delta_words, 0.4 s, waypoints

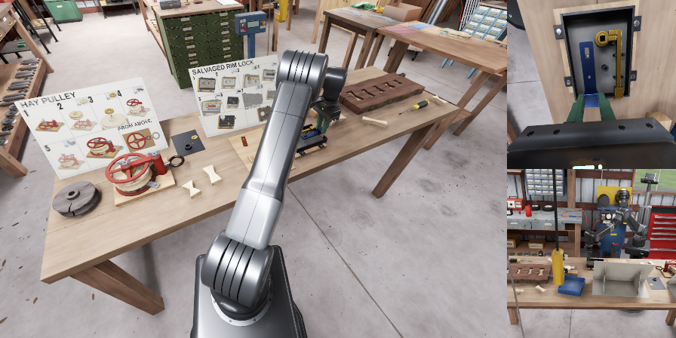R 298 589 767, 0 100 0, -44 0 90, 25. Base. Camera 663, 0 74 67, 100 0 0

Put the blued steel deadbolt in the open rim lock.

R down 2 tipaway 0 close 25
